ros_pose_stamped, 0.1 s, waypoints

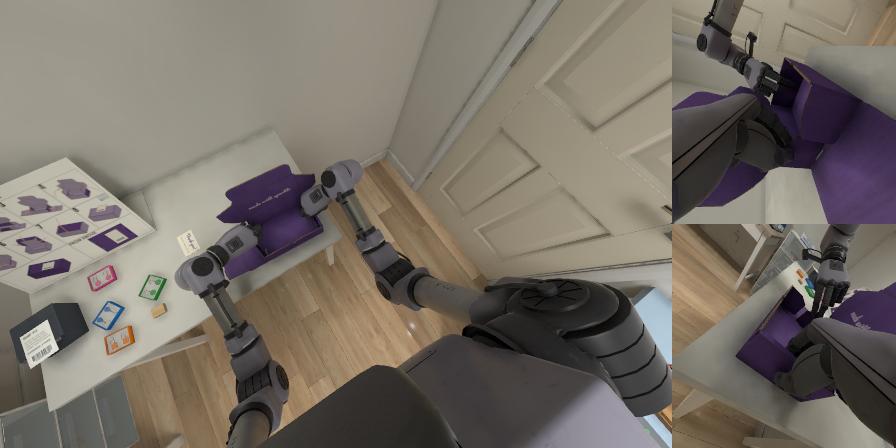R 489 -107 838, 12 8 -99, 2 100 8, 4, tips 15 39 123, 21 58 125, 5 58 125, -12 41 60, -27 37 57. L 527 103 865, 57 -24 -79, 11 97 -21, 4, tips 15 -39 124, 21 -58 125, 5 -58 125, -12 -43 55, -28 -40 51. Base. Camera 205 -27 1583, 27 -16 -95, -52 -86 0
right_pose: {position: {x: 0.4888, y: -0.1075, z: 0.8382}, orientation: {x: 0.013, y: 0.997, z: 0.040, w: 0.061}}
right_gripper: {position: 0.0036}
right_thumb: {thumb_x: 0.0150, thumb_y: 0.0394, thumb_z: 0.1228}
right_index: {index_x: 0.0214, index_y: 0.0578, index_z: 0.1250}
right_middle: {middle_x: 0.0050, middle_y: 0.0581, middle_z: 0.1246}
right_ring: {ring_x: -0.0116, ring_y: 0.0414, ring_z: 0.0596}
right_little: {little_x: -0.0271, little_y: 0.0374, little_z: 0.0570}
left_pose: {position: {x: 0.5267, y: 0.1030, z: 0.8651}, orientation: {x: 0.021, y: 0.946, z: -0.119, w: 0.302}}
left_gripper: {position: 0.0040}
left_thumb: {thumb_x: 0.0148, thumb_y: -0.0386, thumb_z: 0.1242}
left_index: {index_x: 0.0214, index_y: -0.0576, index_z: 0.1247}
left_middle: {middle_x: 0.0050, middle_y: -0.0576, middle_z: 0.1249}
left_ring: {ring_x: -0.0118, ring_y: -0.0434, ring_z: 0.0554}
left_little: {little_x: -0.0278, little_y: -0.0402, little_z: 0.0507}
base: {forward: 0.0000, left: 0.0000, turn_left: 0.000}

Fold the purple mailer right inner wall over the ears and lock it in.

right_pose: {position: {x: 0.4855, y: -0.1084, z: 0.8318}, orientation: {x: 0.011, y: 0.998, z: 0.040, w: 0.053}}
right_gripper: {position: 0.0000}
right_thumb: {thumb_x: 0.0191, thumb_y: 0.0681, thumb_z: 0.1090}
right_index: {index_x: 0.0205, index_y: 0.0409, index_z: 0.1176}
right_middle: {middle_x: 0.0050, middle_y: 0.0424, middle_z: 0.1170}
right_ring: {ring_x: -0.0115, ring_y: 0.0416, ring_z: 0.0584}
right_little: {little_x: -0.0270, little_y: 0.0373, little_z: 0.0566}
left_pose: {position: {x: 0.5252, y: 0.1050, z: 0.8823}, orientation: {x: 0.021, y: 0.948, z: -0.122, w: 0.295}}
left_gripper: {position: 0.0170}
left_thumb: {thumb_x: 0.0148, thumb_y: -0.0291, thumb_z: 0.1233}
left_index: {index_x: 0.0223, index_y: -0.0654, index_z: 0.1248}
left_middle: {middle_x: 0.0050, middle_y: -0.0644, middle_z: 0.1250}
left_ring: {ring_x: -0.0118, ring_y: -0.0414, ring_z: 0.0594}
left_little: {little_x: -0.0278, little_y: -0.0382, little_z: 0.0547}
base: {forward: 0.0000, left: -0.0004, turn_left: 0.000}
